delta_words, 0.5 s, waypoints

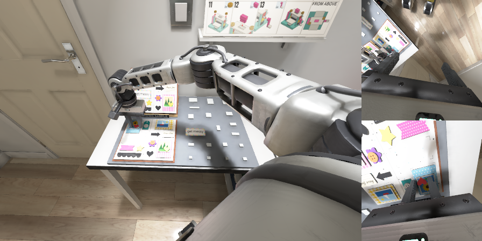R -195 448 406, 0 100 0, -100 0 6, 30. L -290 61 142, 0 100 0, -82 0 -57, 110. Base. Head -35 46. Camera 1289, 0 72 69, 100 0 0

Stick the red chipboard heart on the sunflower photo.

R up 8 near 3 L right 0 B500500500
